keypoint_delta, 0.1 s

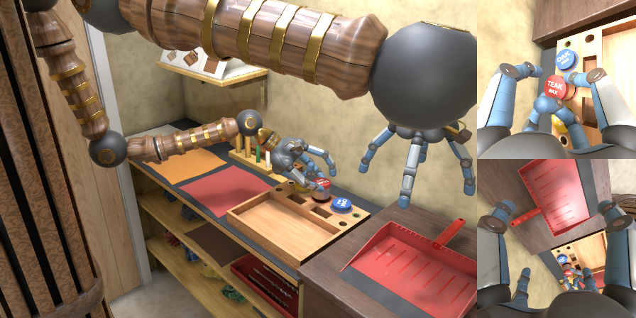R 368 457 766, 0 100 0, -86 0 51, 195, tips 0 -110 179, 109 0 179, 0 109 179, -109 0 179. L 216 628 1048, 73 66 -18, -23 0 -97, 51, tips 0 33 179, 50 0 179, -1 -38 185, 26 0 114. Base. Camera 1531, -2 46 89, 100 5 0

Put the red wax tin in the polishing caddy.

R500500500 L500502498505501518498499488t500497499i500500500m501506498r500500500 B500500500
